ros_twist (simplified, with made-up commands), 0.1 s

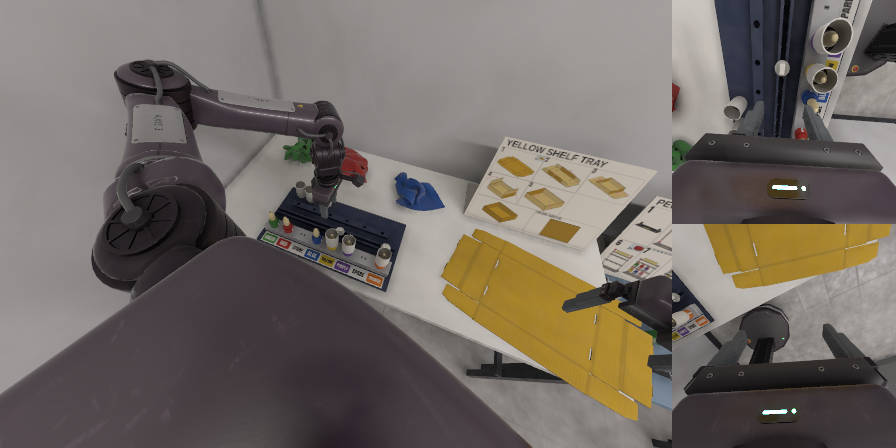R 452 -239 1140, 0 0 -100, 0 -100 0, 110. L 402 367 970, 0 -1 -100, -93 -36 1, 56. Base. Head 44 57. Camera 105 49 1540, 39 38 -84, 69 -72 0

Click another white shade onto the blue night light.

right_twist: {linear: {x: 0.000, y: 0.000, z: 0.000}, angular: {x: 0.00, y: 0.00, z: 0.00}}
right_gripper: {position: 0.110}
left_twist: {linear: {x: 0.157, y: 0.198, z: -0.015}, angular: {x: 0.00, y: 0.00, z: 0.00}}
left_gripper: {position: 0.056}
cmd_vel: {linear: {x: 0.000, y: 0.000}, angular: {z: 0.00}}
head: {pan: 0.00, tilt: 0.00}
